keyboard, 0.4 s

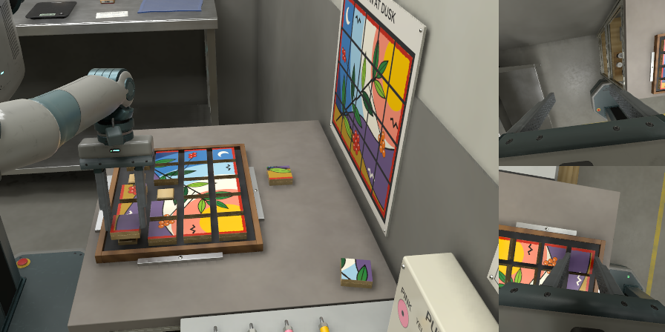R -240 623 770, 3 97 -24, -99 0 -10, 53. L -191 362 1499, 0 100 0, 10 0 -99, 128. Base. Camera 673, 0 54 84, 100 0 0

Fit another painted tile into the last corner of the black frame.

R> f21 x6
